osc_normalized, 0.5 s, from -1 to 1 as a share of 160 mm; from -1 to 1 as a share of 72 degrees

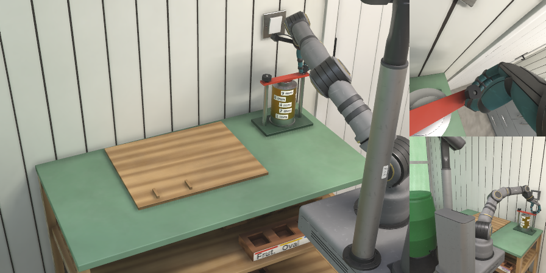R 634 -110 196, 0 1 -100, 51 -86 -1, 24, tips 12 20 104, 18 57 105, 3 56 105. Base. Camera -918 964 1096, 77 -36 -53, -42 -91 -1

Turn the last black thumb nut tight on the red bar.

[-0.005, -0.001, -0.007, -0.001, 0.001, -0.171, 0.78, 0.008, 0.000, 0.002, 0.000, 0.000, 0.000, 0.000, 0.000, 0.000, 0.000, 0.000, 0.000]
